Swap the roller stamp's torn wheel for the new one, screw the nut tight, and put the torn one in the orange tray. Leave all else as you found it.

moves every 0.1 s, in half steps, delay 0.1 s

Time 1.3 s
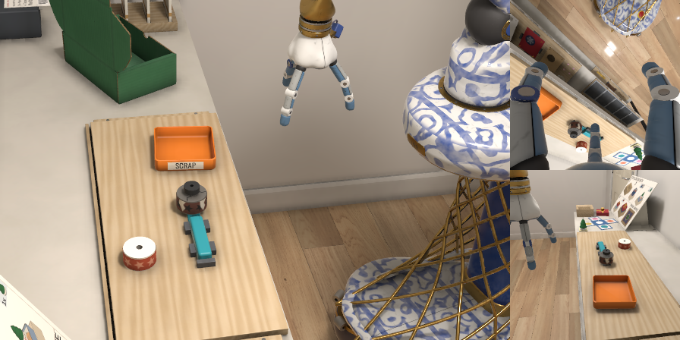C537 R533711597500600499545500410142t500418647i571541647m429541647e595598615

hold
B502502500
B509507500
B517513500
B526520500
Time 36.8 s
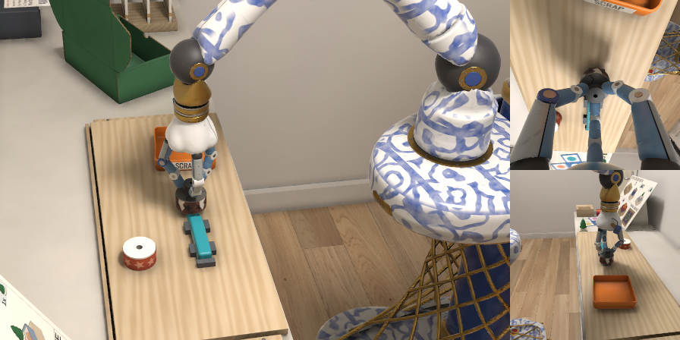C537 R480731555500600500598500480023t500481646i519509646m483509646e540618578

R500490500
R500494500
Ri484491492m514490492
hold
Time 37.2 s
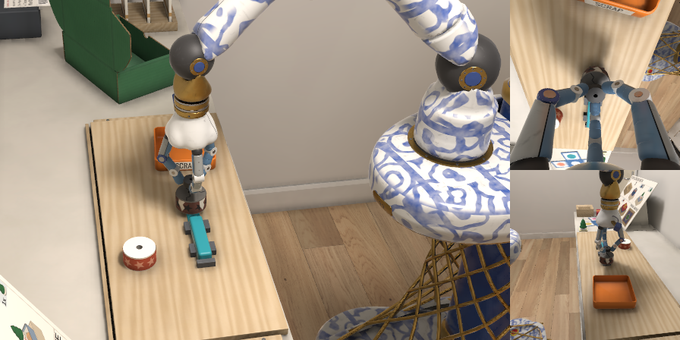C537 R480729555500600500598500479023t500481646i519509646m484509646e540617578

hold
R510490495
R523484486
R545488471
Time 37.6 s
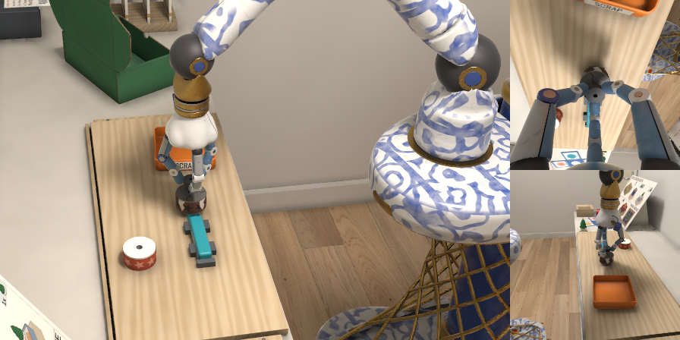C537 R481728554500600500598500479023t500480646i519509646m483509646e542616578

R564498459
R576510452e533474470
R574522454e525482467
R551546469
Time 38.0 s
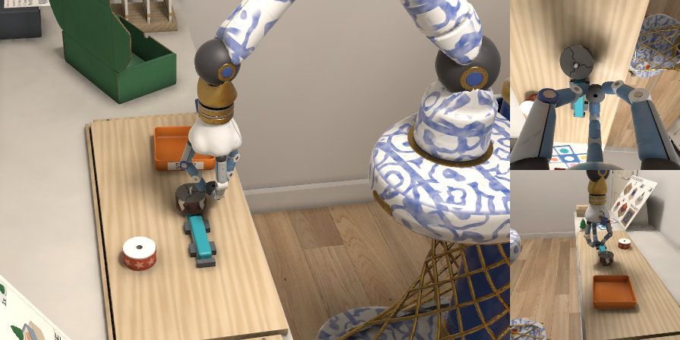C537 R496730545499600500598500479023t500480646i519509646m483509646e548611572

R524564483
R508560495
R504542498
R502524500t499512494i484492492m514490493
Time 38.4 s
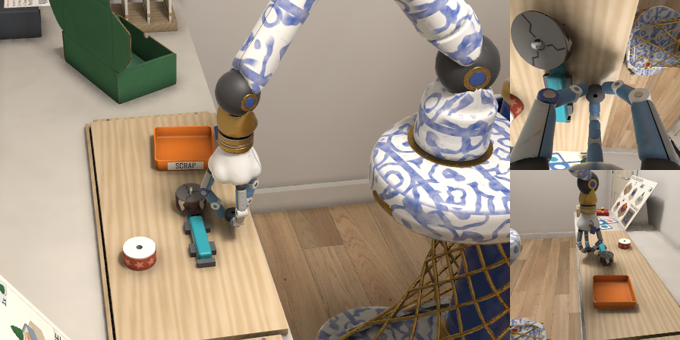C537 R499741543500600500598500479023t500480646i519509646m483509646e543615569

R500516500
hold
R500502500
hold
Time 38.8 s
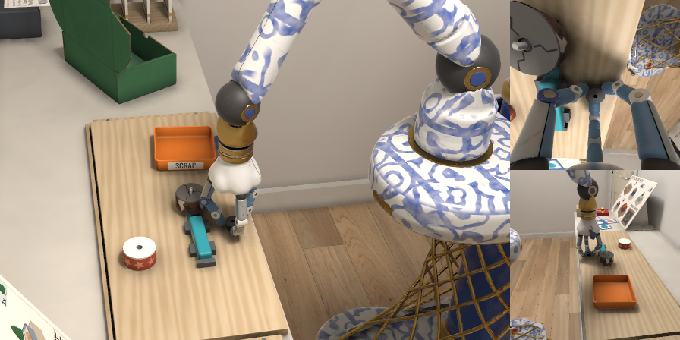C537 R500743543500600500598500479023t500480646i518510646m483509646e542616569

hold
R500500500500502500500t500509496i488494495m511493495
R500498500t500503499i496498499m504497499
Rt500499500i501500500m499500500
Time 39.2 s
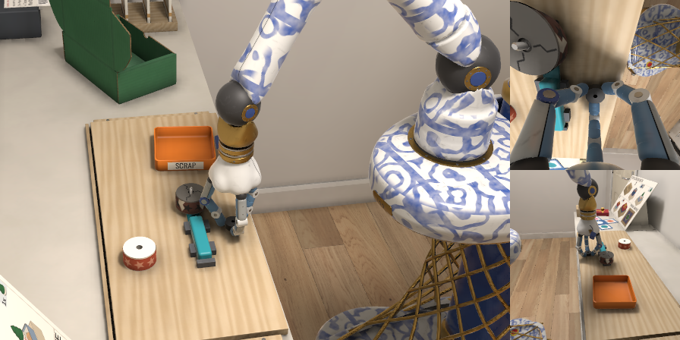C537 R500743543500600500598500478025t500480646i519510647m482509647e542616569

Rt500499500i501501500m499501500
R500498500t500498500i501501500m499501500
R500494500500498500500t500498500i502501500m498501500
R500482500t500495500i505503500m494504500
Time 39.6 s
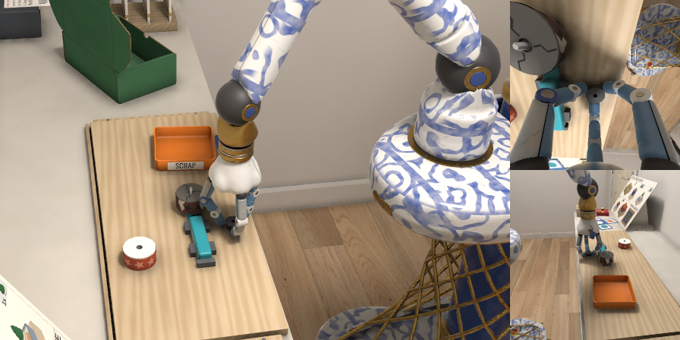C537 R500742543500600500598500479029t500477646i520511647m481510647e543616569

R498466502500502500500t500498500i501501500m497502500
R496442504500512500500t500493500i505504500m494504500
R487430509500522500500t500489501i509506500m491506500
R464444524500530500500t500485501i513508500m487508500
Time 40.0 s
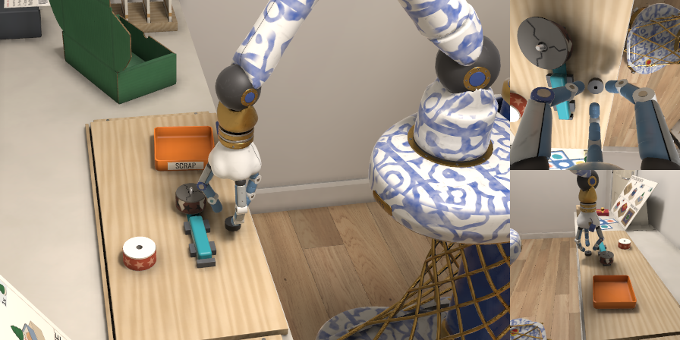C537 R498732544499600500596500471044t500469646i526515647m474514647e548611571

R440468538500536500500t500489500
R426488546500536498500
R430498543500532500500
R447504536500526500500
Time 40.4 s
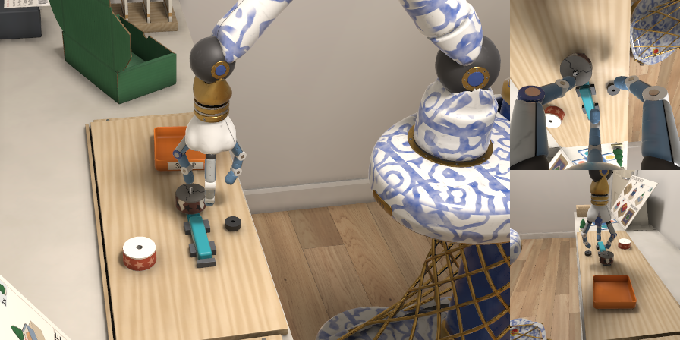C537 R483728553500600499585500447067t500458647i536521647m464520647e544614574

R464502524500518500500
R481500512
R492500505
hold
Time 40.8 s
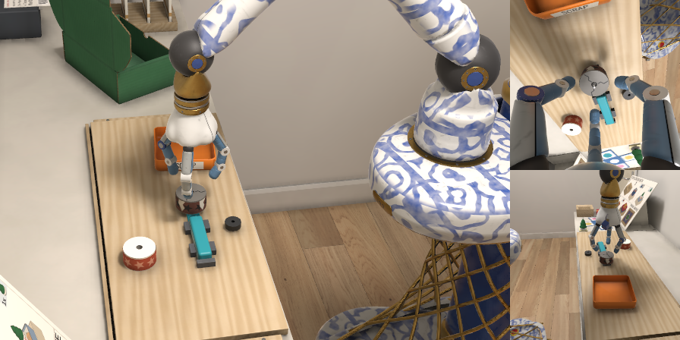C537 R480728555500600499582499442067t500458647i536521647m464520647e542616575

hold
hold
R500514500
R498530500
R498540500
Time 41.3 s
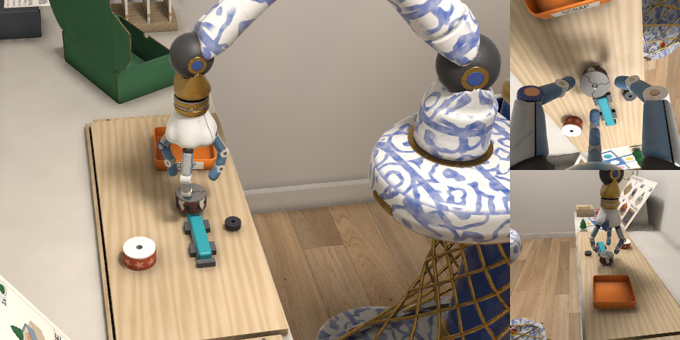C537 R480731555500600499582499442067t500458647i536521647m464520647e540618575

R500538500
R502530500
R500520500
hold
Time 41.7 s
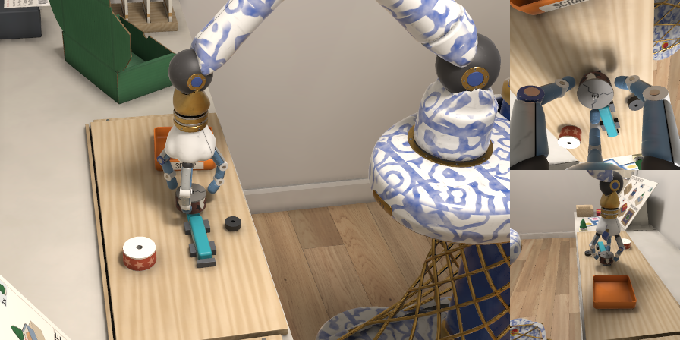C537 R480738555500600499582499442067t500458647i536521647m464520647e537621574

R500502500
Rt500503500i497498500m503499500
Rt500505500i495497500m505498500
Rt500505500
Rt500505500i495497500m505497500
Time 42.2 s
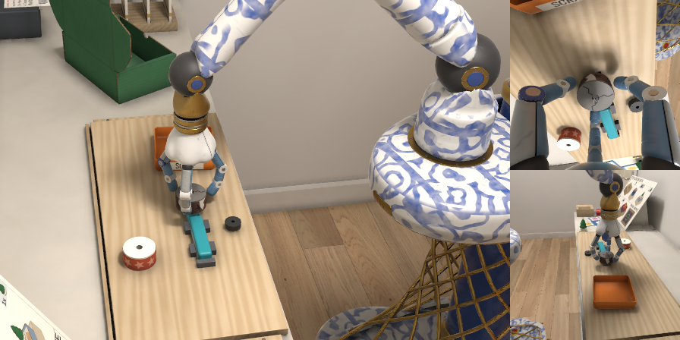C537 R480738555500600499582500442060t500462647i533519647m467519647e537621574

Rt500505500i495497500m505497500
Rt500505500i495497500m505497500
Rt500501500i498499499m502499499
Rt500505498i492496497m508495497
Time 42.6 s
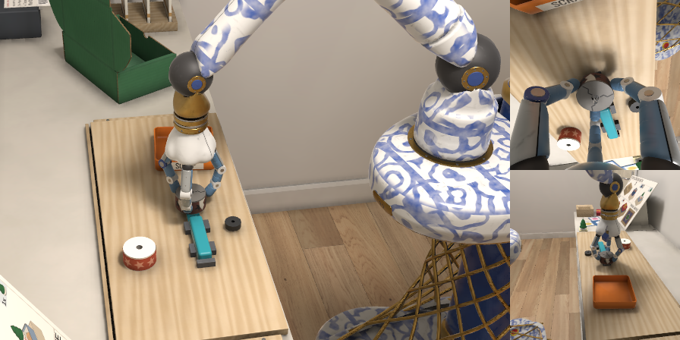C537 R480738555500600499582500442052t500466647i530517647m470517647e537621574

Rt500510497i486492495m514492495
Rt500514495i482490493m518490493
Rt500513496
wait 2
R500480500
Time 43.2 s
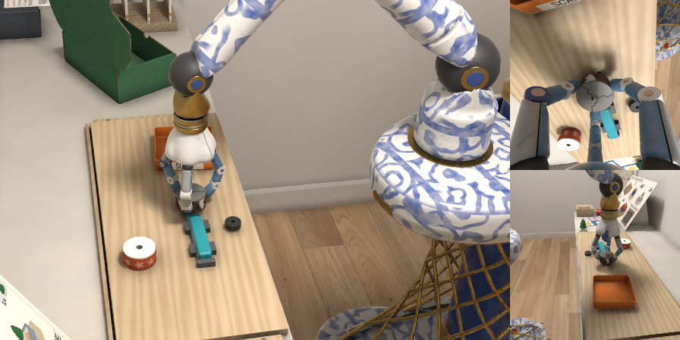C537 R480738555500600499582500442050t500467646i529516646m472517646e537621574

R500462500500502500500
R500448502
R499444506
R495446529
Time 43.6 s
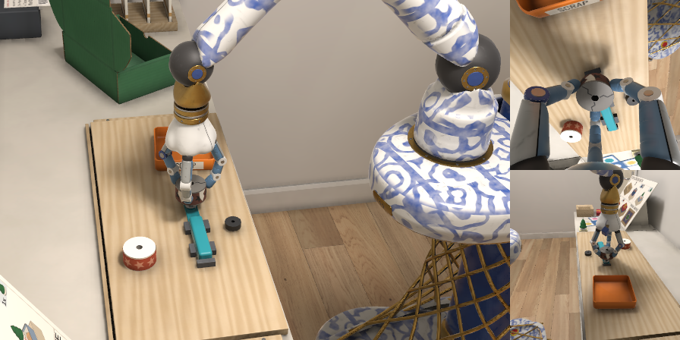C537 R479728556500600499581500442050t500467646i528516646m472517646e541616575

R492456555
R486476584
R484494604
R483502612
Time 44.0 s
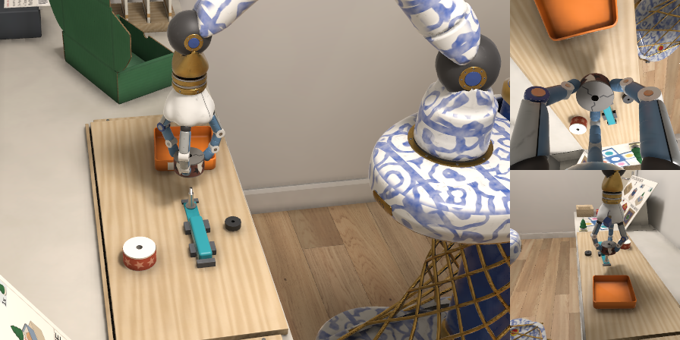C537 R477723571500600499581500442050t500467646i528516646m472517646e543614583

R483502612e494510541
R483504610
R484508600
R488514576
